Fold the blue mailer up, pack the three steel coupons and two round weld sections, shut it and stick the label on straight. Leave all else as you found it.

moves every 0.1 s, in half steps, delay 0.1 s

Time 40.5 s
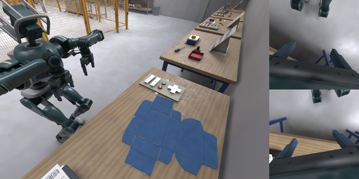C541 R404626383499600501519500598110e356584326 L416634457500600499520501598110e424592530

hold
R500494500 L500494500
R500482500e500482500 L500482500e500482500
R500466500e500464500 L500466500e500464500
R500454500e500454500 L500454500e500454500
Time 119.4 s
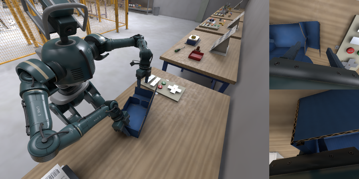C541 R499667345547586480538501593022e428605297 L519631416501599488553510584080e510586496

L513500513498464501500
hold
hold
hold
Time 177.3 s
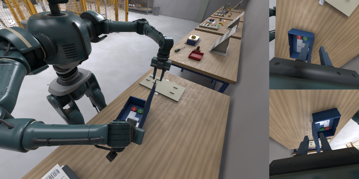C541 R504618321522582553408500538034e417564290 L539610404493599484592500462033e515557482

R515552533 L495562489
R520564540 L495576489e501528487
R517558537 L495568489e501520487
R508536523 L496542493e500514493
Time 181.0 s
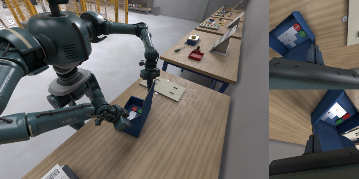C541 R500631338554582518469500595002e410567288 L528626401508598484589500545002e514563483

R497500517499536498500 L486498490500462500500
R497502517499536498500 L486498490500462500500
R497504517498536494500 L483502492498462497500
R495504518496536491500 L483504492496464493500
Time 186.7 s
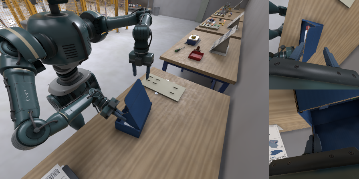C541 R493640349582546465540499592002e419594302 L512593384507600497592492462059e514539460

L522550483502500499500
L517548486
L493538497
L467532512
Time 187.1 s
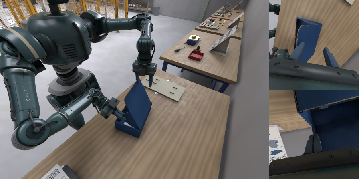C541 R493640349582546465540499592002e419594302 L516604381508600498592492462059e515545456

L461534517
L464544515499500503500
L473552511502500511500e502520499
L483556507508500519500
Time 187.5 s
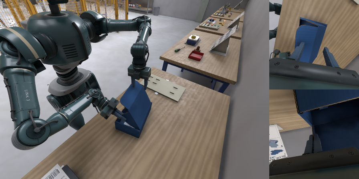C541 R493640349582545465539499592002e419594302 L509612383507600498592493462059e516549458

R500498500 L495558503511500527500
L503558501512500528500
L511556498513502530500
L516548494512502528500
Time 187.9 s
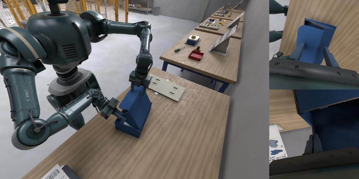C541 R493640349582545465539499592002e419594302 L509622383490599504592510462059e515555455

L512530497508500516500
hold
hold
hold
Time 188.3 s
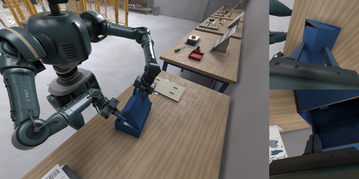C541 R493640349582546465540499592002e419594302 L511628382477597510589525463060e514561450

R500498500499500498534
hold
hold
hold
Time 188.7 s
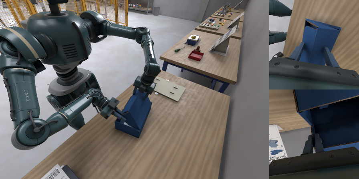C541 R493639349582545465540499592017e419594302 L511628382478597510589525463060e514561450

hold
hold
hold
hold
R478500507e500500500
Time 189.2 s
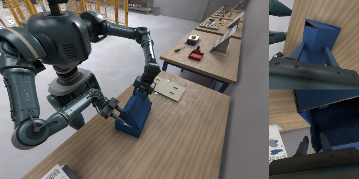C541 R493639349582545465540499592036e419594302 L511628382478597510589524463060e514561450

R438498522e488510501
R420494510494496502500e468504488 L501504502
R429492473482486502500e449478467
R445490443473480503500e435452450 L495510503497500492500
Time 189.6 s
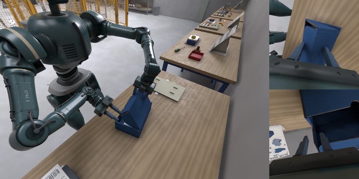C541 R483639352582545466538501592036e416595301 L511628382478597510589524463060e514561450

R451490431472478505500e424438448 L488520508492500481500
R447492435472478505500e415438456 L482526509488500472500
R436498444472478505500e398452470 L482528509489500469500
R429502451471478503500e380462482 L484530508489500469500
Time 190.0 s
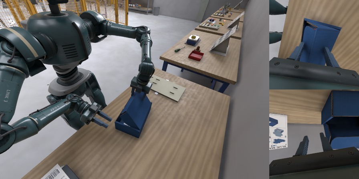C541 R469636337587541471521523595036e394580289 L508631384493600503592508462060e515560455

R425502454471478503500e376456492 L484530508489500469500
R424502452472478505500e381446503 L486532507486502468500
R425502454470478506500e393440509 L487532506487502470500
R425502454469478504500 L490532507487500470500
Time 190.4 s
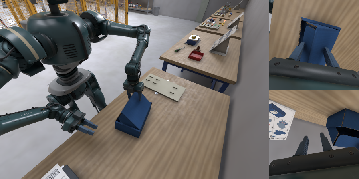C541 R452637327590538477504544590036e368569289 L504638385516598494591483462060e516560457

R425504454471478503500 L493534504489500469500
R425504454472478505500 L491530504494500484500e498512489
R427502453472478505500 L487526506505500511500
R428502454472478505500 L487522506513500530500
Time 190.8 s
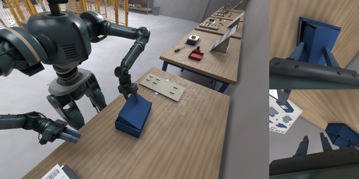C541 R436637317592536485488563577036e353555294 L502644386531594488587467464061e515563455

R427502455472478505500 L487522506516500535500
R425500454471478503500 L490522507516500538500
R425502454471478503500 L490524507516500538500
R427502455471476503500 L493520504512500528500
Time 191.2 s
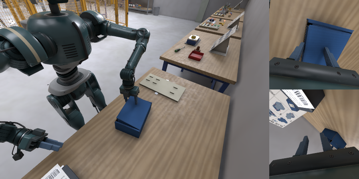C541 R420637307593537492474577558036e346546299 L500648387506600498592493461060e515566455

R428500454472476505500e486474514 L497520502507500514500
R427500453472478505500e489482512 L498516501
R425502454471478503500e494490506
R443502466478484503500
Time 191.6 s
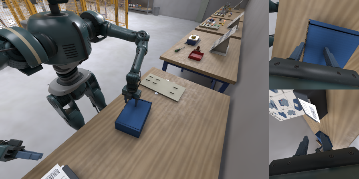C541 R404638297592539500464586535036e344542301 L499651387497600502592503461060e514568454

R474500483491492501500
hold
hold
hold
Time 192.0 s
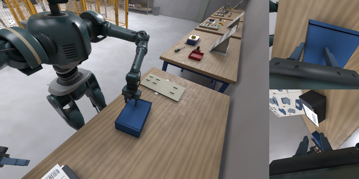C541 R398638294592540503461588527036e344541301 L499651387498600502592503461060e514568454

hold
hold
R503502501
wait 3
R517520496491502489500e523538477 L514474496
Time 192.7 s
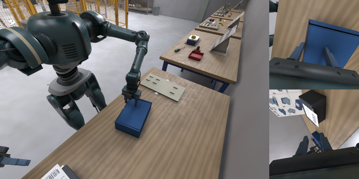C541 R398638294592540503461588527036e344542301 L499651387498600502592503461060e514568454

R532540490483504478500e550576457 L533448488500500500500
R538550489479504473500 L557444474499498498500
R541546489479506473500 L573458468499500498500
R550536488485504478500 L581466467498500497500e499478477
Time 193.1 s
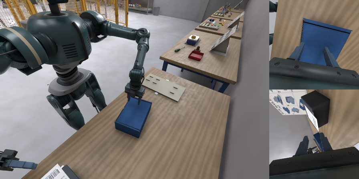C541 R405646292597524497476596516036e356560292 L508642384498600501592502462059e515563453

R554526488492502488500 L576470470e497482478
R547514488497502495500e513522498 L547480480
R533506492
R515502497
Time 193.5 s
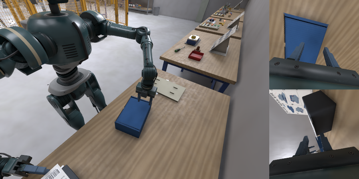C541 R415651290599516494485598511036e360567291 L520636379499600501592501462059e514561450

hold
hold
R500500500
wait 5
R497500499500500500464 L500500500500500500460
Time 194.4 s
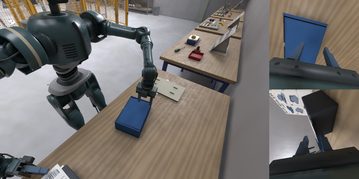C541 R416651289598516494485598511036e360567291 L520636379499600500592501462059e514561450

L500500500500500500460
L500500500500500500460
L500500500500500500460
L500500500500500500464
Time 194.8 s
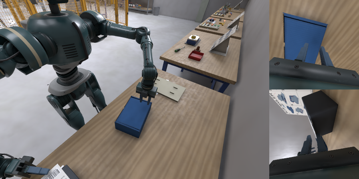C541 R416651289598516494485598511008e360567291 L520636379499600500592501462027e514561450

hold
hold
hold
hold
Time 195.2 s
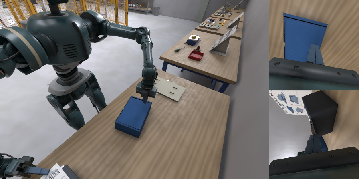C541 R416651289599516494485598512000e360567291 L520636379499600500592501462000e514561450

hold
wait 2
R481464515
R469430533
R486428551498498501500
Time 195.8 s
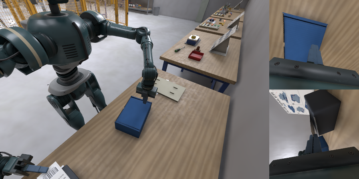C541 R413644292598516493485598512000e356559292 L520637378499600500592501462000e514561450

R526446560500496500500
R557470563500494500500 L502502499
R573490566499492498500
R580498569499492498500
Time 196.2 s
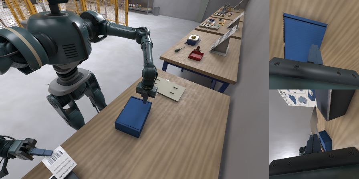C541 R423636306599516497484598510000e354555293 L520637379499600500592501462000e514561450

R580498569500492500500
R580498569500492500500
R581498566500492500500
R579498567500492500500
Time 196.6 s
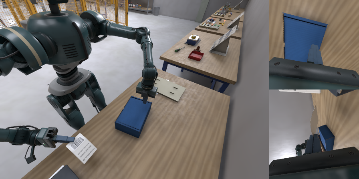C541 R438636319599516502484598510000e357560292 L520637379499600500592501462000e514561450

R579498567500492500500
R580498569500492500500e552552491
R580498569500492500500e559554494
R581500566500494500500e565554497
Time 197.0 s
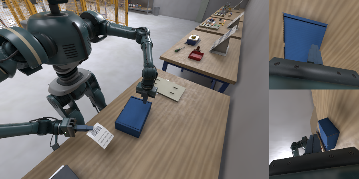C541 R456636334598516508484598509000e366571290 L520637379499600500592501462000e514561450

R579500567501494502500
R579498567501492502500
R579498567500492500500
R579500567498492501500
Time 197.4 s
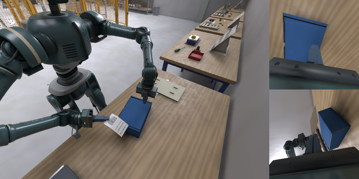C541 R474635348598516513483598508000e381583290 L520637379499600500592501462000e514561450

R579500567498494501500e582544522
R572500575500494500500e587542529
R562504581e582544536
R549514583500498500500e573548547
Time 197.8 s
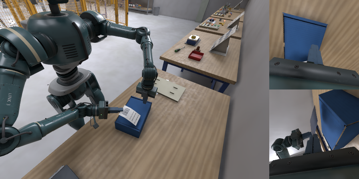C541 R492636366597516518483598507000e403596298 L520637379499600500592501462000e514561450

R534524579e558548550
R512532550
R496536519
R491534504
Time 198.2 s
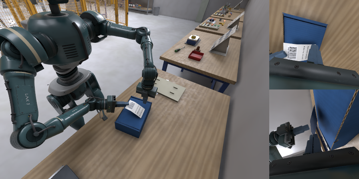C541 R495642378597516518483598507000e410604306 L520637379499600500592501462000e514561450

R492530503
R494518502
hold
hold
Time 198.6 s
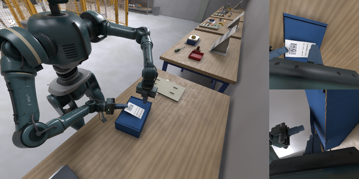C541 R494646378597516518483598507000e410606307 L520637379499600500592501462000e514561450

R500500500
L498502497
R502500499 L490514475
R503500498 L482530455
L480542448
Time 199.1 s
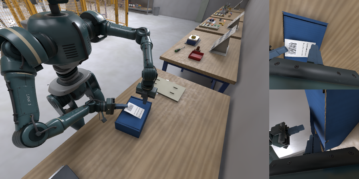C541 R494646378597516518482598507000e410606307 L519639375499600500592501462000e513563445

R503500498 L483546456
L490546475499502498500
L497540492
L500524500
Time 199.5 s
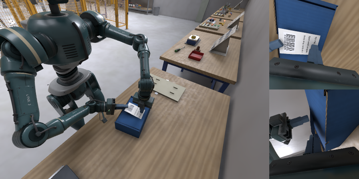C541 R495646378597516518482598507000e410606307 L516648368500600501592501461000e509570438

hold
L500502500
hold
R500500500500500500514
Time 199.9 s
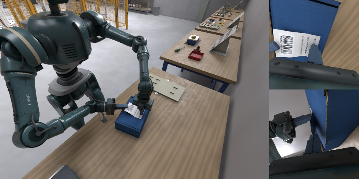C541 R495646378597516518482598507000e410606307 L516650368500600500592500461000e509570438

hold
hold
R500500500
R496500501500498500500
